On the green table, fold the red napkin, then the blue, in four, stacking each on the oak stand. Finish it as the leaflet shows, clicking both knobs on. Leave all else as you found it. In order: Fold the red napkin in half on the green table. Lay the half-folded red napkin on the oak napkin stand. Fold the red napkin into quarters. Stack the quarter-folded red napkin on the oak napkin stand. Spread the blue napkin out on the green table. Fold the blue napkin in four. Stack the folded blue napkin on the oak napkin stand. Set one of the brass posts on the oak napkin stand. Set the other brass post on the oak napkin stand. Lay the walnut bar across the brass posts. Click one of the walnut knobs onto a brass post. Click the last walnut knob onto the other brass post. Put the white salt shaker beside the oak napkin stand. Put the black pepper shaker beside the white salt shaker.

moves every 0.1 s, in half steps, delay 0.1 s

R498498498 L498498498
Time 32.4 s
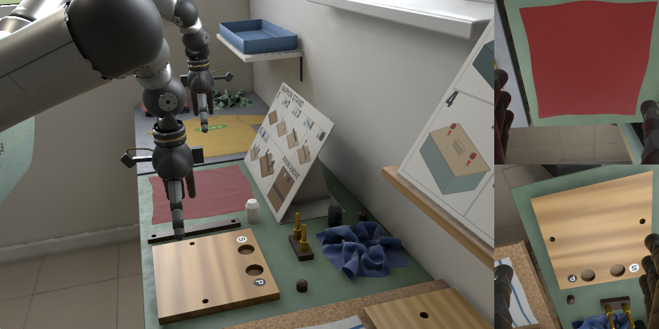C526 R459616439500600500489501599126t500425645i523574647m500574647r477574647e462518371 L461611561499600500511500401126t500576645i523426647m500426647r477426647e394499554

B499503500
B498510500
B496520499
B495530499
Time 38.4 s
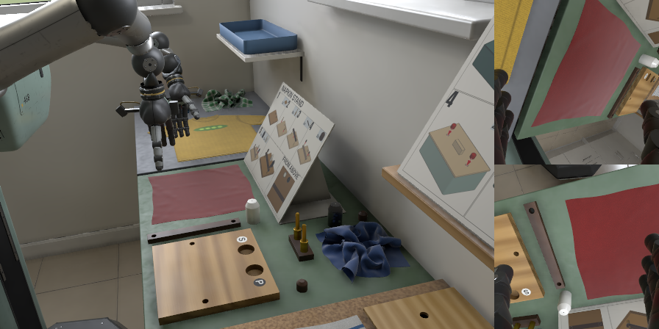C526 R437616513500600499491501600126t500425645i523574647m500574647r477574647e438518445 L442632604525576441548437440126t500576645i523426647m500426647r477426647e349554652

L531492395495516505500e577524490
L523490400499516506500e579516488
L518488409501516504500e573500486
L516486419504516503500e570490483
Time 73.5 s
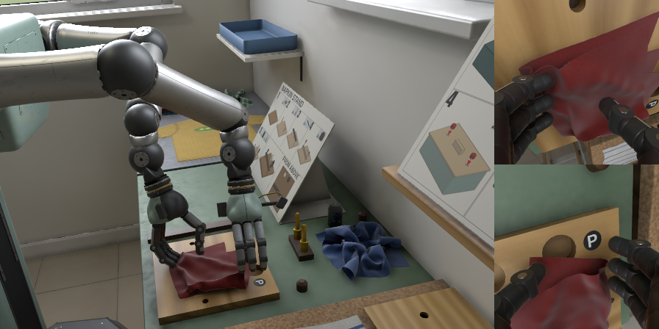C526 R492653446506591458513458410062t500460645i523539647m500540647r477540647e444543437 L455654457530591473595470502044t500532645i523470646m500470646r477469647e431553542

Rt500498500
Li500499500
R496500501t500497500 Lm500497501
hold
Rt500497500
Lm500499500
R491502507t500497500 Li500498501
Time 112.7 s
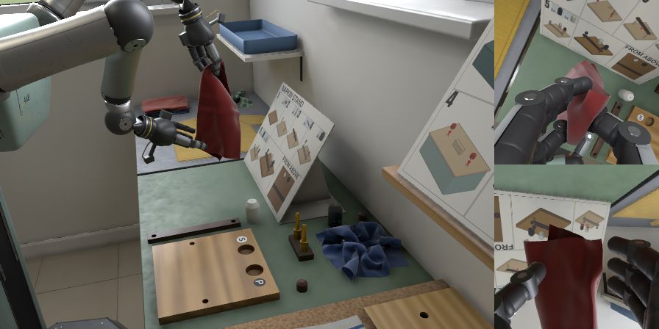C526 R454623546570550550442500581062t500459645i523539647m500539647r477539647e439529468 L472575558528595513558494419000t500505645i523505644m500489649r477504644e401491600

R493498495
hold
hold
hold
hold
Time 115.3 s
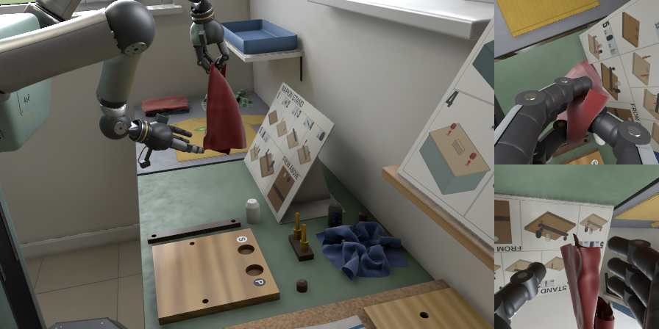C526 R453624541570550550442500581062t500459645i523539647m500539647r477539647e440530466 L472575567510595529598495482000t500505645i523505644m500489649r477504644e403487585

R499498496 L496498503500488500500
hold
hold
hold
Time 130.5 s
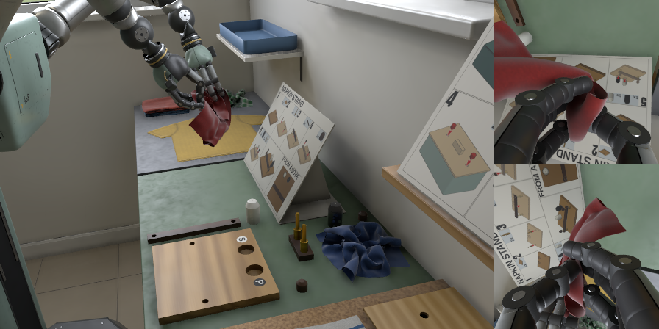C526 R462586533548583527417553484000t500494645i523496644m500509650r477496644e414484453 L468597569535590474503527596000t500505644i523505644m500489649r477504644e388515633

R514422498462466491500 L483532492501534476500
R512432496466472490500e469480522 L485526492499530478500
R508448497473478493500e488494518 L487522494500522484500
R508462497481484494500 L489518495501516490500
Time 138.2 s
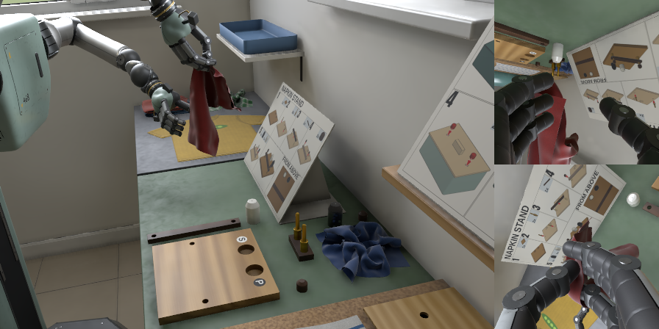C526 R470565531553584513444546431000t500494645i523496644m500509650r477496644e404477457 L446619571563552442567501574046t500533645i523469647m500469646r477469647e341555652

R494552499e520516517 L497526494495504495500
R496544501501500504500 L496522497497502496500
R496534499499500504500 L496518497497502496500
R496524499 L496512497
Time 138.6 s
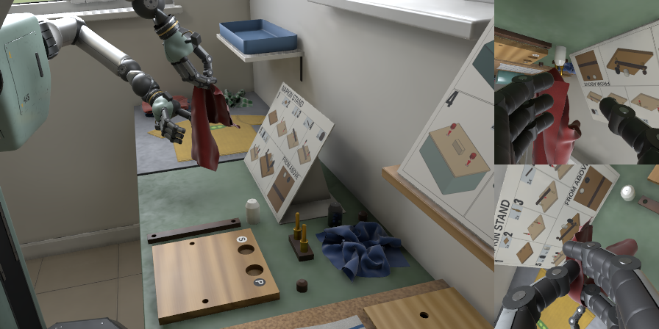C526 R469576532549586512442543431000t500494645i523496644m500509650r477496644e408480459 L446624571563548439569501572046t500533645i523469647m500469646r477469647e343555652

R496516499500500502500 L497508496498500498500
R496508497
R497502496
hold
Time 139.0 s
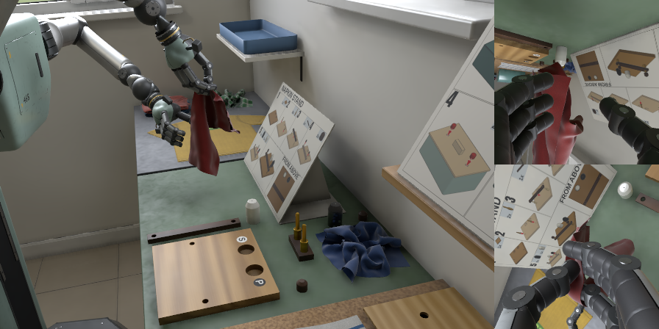C526 R469579532548587512441542431000t500494645i523496644m500509650r477496644e410482460 L446626570563547438569501572046t500533645i523469647m500469646r477469647e345555652

hold
hold
hold
L498498498
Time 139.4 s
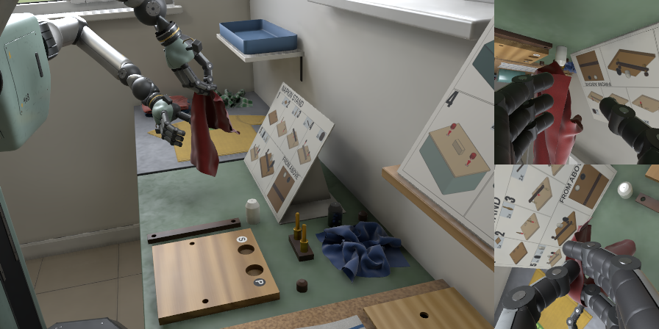C526 R469579532548587512441542431000t500494645i523496644m500509650r477496644e411482460 L446626570563547438569501572046t500533645i523469647m500469646r477469647e345555652

hold
hold
hold
hold
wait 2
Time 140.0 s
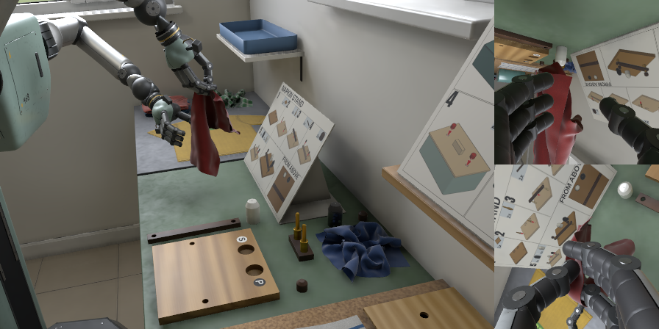C526 R469579532548587512441542431000t500494645i523496644m500509650r477496644e411482460 L446626570563547438569501572046t500533645i523469647m500469646r477469647e345555652

hold
hold
hold
hold
hold
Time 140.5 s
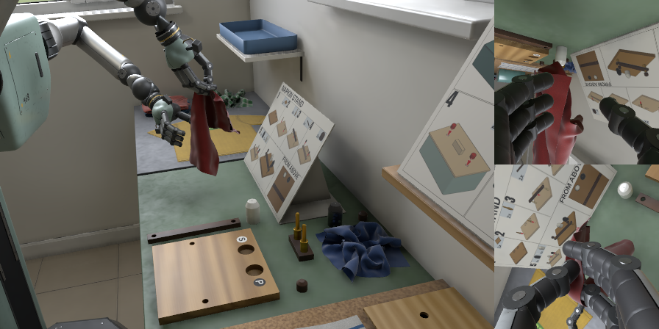C526 R469579532548587512441542431000t500494645i523496644m500509650r477496644e411482460 L446626570563547438569501572046t500533645i523469647m500469646r477469647e345555652

hold
hold
hold
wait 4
R500498498500496498500 L504500497502508500500t500499500i500501500r500501500
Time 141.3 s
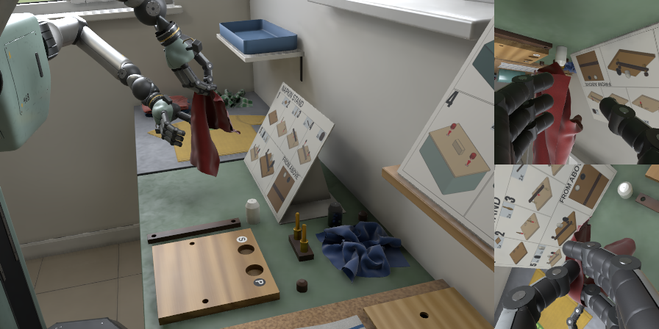C526 R469579532548587512441542431000t500494645i523496644m500509650r477496644e411482460 L446626570563547438569501572046t500533645i523469647m500469646r477469647e345555652

R502498498498490498500 L512500496502518500500t500496499i500503499m500502500r500502499
R506498497498486498500 L520500495500526500500t500498500i500502500m500501500r500502500
R508498499498482498500 L526504497500530502500t500498500
R508498499496480499500e503502496 L530504496502536502500t500500501m500501500e566498495
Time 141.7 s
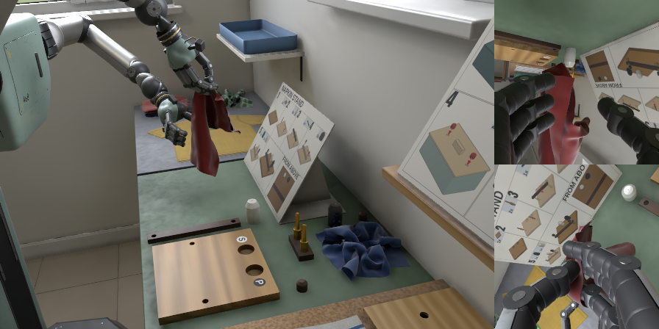C526 R470579532548586514447542426000t500494645i523496644m500509650r477496644e411482459 L449627570554547430579500561043t500531645i523471646m500470646r477471646e350554652

R508498499496476499500 L531504494502540500500e573504490
R508498499496476499500 L531506494502542500500
R508498499496476499500 L535502493502542500500
R510498499497476496500 L533502494502540502500t500500499
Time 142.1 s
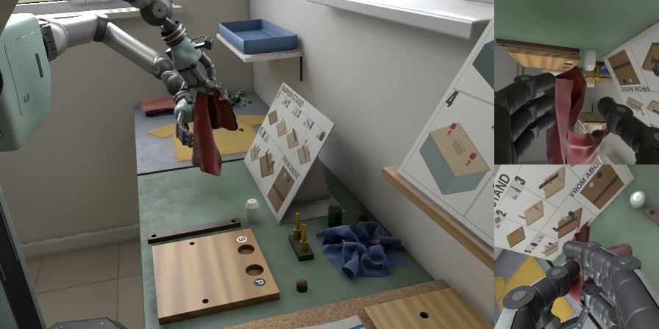C526 R472579533546587519461539416000t500494645i523496644m500509650r477496644e411483457 L456628569530548418594500535042t500531646i523471647m500471646r477471647e366553650

R510498499497476496500 L533504494502540502500
R506498499496480499500 L528502494502536500500
R504496499498482498500 L521502493502528500500
R502496500498486498500 L516502496502520500500
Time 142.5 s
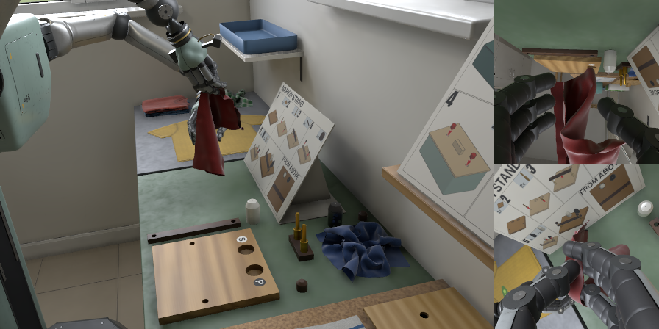C526 R474580533544587524476537410000t500494645i523496644m500509650r477496644e413483454 L462629568506549413600500507042t500531645i523471647m500471646r477471647e385551643

R502498498498492500500 L509500495502516500500
R500498498500496500500 L504498497
hold
L498498498500500500500
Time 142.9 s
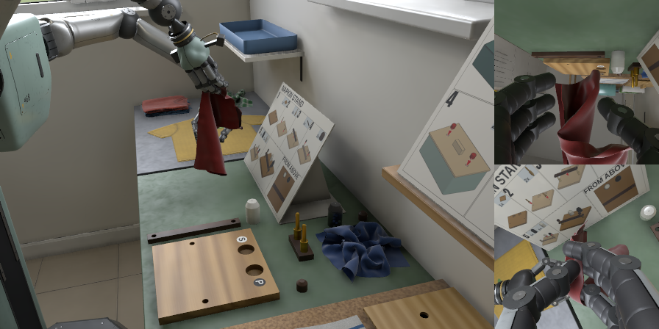C526 R475579533542587526482536409000t500494645i523496644m500509650r477496644e413483453 L464630568498550413600501498042t500531645i523471647m500471646r477471647e394550639

hold
hold
hold
hold
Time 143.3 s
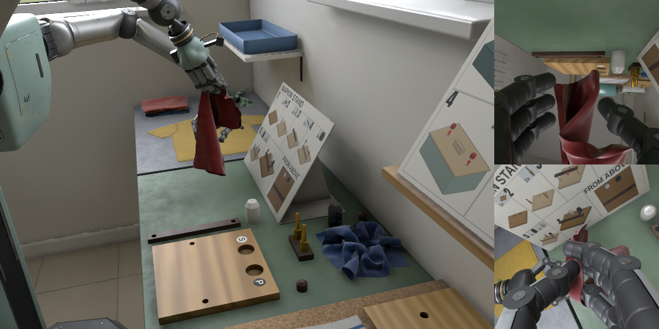C526 R475579533543587526482537409000t500494645i523496644m500509650r477496644e413483453 L464630568498550413600501498042t500531645i523471647m500471646r477471647e394550638

hold
hold
hold
hold
L492498483t500498500i500503500m500503500r500503500
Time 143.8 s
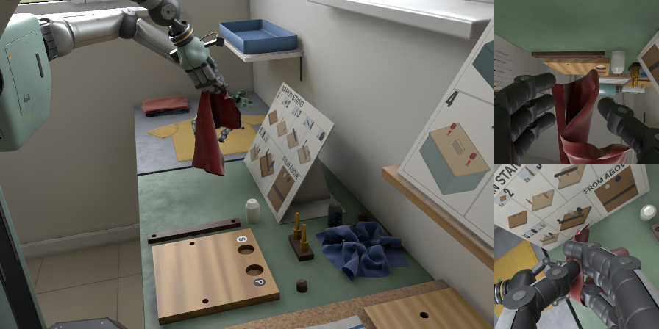C526 R475579533543587526482537409000t500494645i523496644m500509650r477496644e413483453 L464630568498550413600501498042t500531645i523471647m500471646r477471647e394550638

L486498468i500502500m500501500r500502500
L480500456t500494499i500503499m500502500r500503499
L477498449t500498500i500501500m500502500r500501500
L479498444t500498500i500502500r500502500
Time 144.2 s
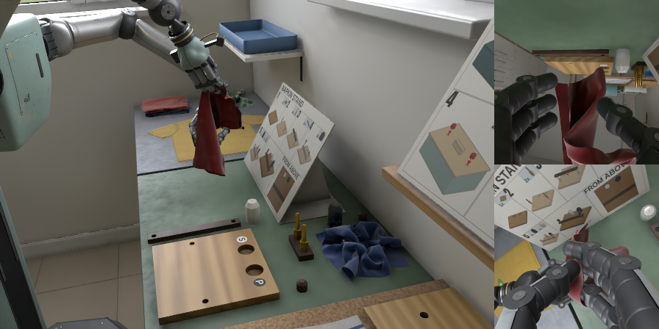C526 R475579533542587526482537409000t500494645i523496644m500509650r477496644e413483453 L462630562498550413600501498039t500529644i523473647m500472646r477474647e393551639

L484500442t500501500i500501500m500501500r500500501
L490498441
L495498448r500499500
L497498458
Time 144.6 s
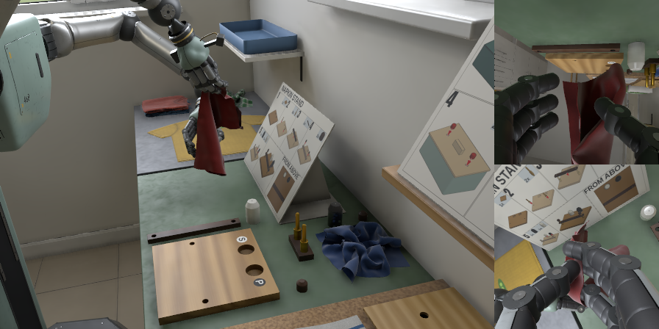C526 R475579533543587526482537409000t500494645i523496644m500509650r477496644e413483453 L458630550498550413600501498036t500528644i523474646m500474646r477474647e394552638

L496498470
L498498484
Lt500500501
hold
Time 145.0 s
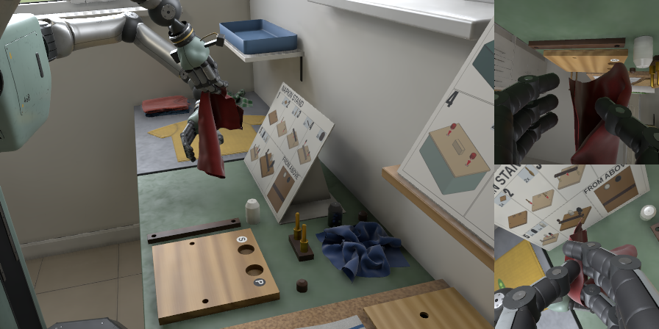C526 R475579533542587526482537409000t500494645i523496644m500509650r477496644e413483453 L458630544498550413600501498036t500528644i523474646m500474646r477474647e397553637

hold
Lt500498500i500502500m500502500r500503500
Lt500495500i500504500m500504500r500505500
L497498496t500495500i500504500m500504500r500505500
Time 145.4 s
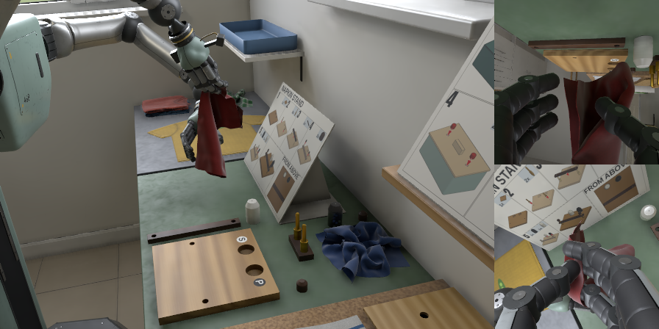C526 R475579533543587526482537409000t500494645i523496644m500509650r477496644e413483453 L458630544498550413600501498036t500528645i523475646m500474646r477474647e397553637

Lt500495500i500504500m500504500r500505500
Lt500495500i500504500m500504500r500505500
Lt500495500i500504500m500504500r500505500
Lt500495500i500504500m500504500r500505500
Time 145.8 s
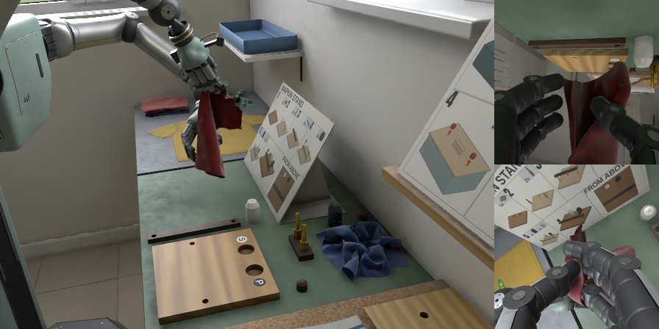C526 R475579533543587526482537409000t500494645i523496644m500509650r477496644e413483453 L458630543498550413600501498026t500522645i523480646m500479646r477480647e397553637

Lt500495500i500504500m500504500r500505500
Lt500495500i500504500m500504500r500505500
Lt500495500i500504500m500504500r500505500
Lt500495500i500504500m500504500r500506500
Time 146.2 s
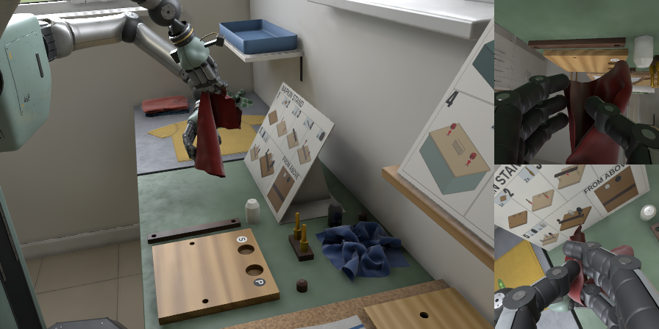C526 R475579533543587526482537409000t500494645i523496644m500509650r477496644e413483453 L458630543498550413600501498015t500517645i523484646m500484646r477486647e397553637

Lt500495500i500504500m500504500r500506500
Lt500495500i500504500m500504500r500506500
Lt500495500i500505500m500504500r500506500
Lt500495500i500505500m500504500r500506500
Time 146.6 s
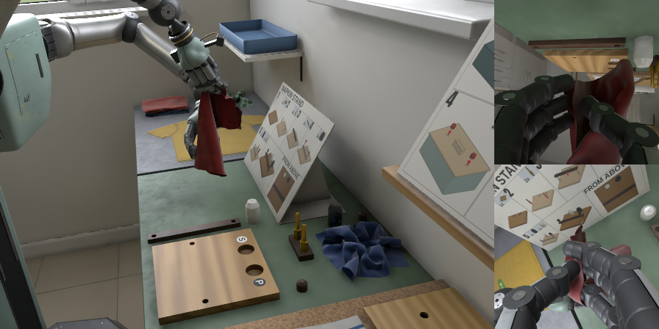C526 R475579533543587526482537409000t500494645i523496644m500509650r477496644e413483453 L458630543498550413600501498006t500511645i523489646m500488646r477493647e397553637

Lt500495500i500505500m500504500r500506500
Lt500495500i500505500m500505500
Lt500494499i500505500
Lt500494499i500505500m500507499
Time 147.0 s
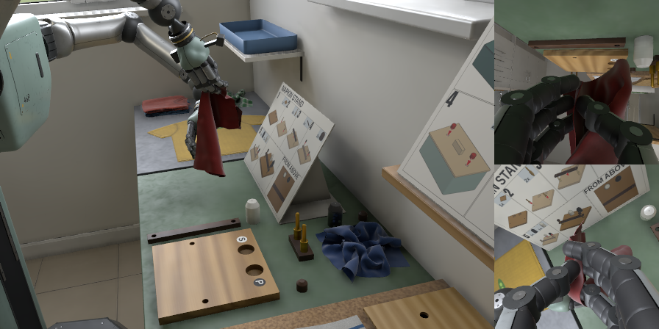C526 R475579533543587526482537409000t500494645i523496644m500509650r477496644e413483453 L458630543498550413600501498000t500508646i523494647m500490647r477499647e397553637

Lt500495498i500501500m500504499r500501499
Lt500491496i500502499m500507497r500503498
Lt500487493i500504497m500509496r500505497
Lt500486493m500510496
